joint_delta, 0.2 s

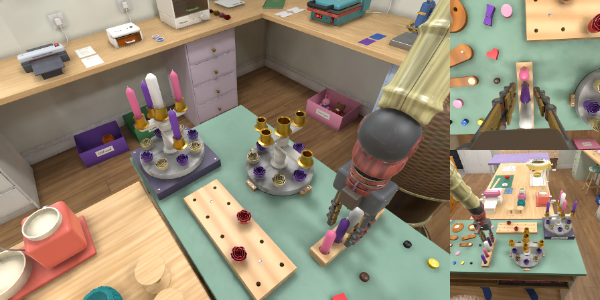R joints -57 21 38 90 0 31 5, 331 461 84, 0 1 -100, 78 -63 0, 43. Torso joints 279. Camera 468 812 639, 25 -67 -70, -96 -28 -7

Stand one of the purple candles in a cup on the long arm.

R501500502501501496499500
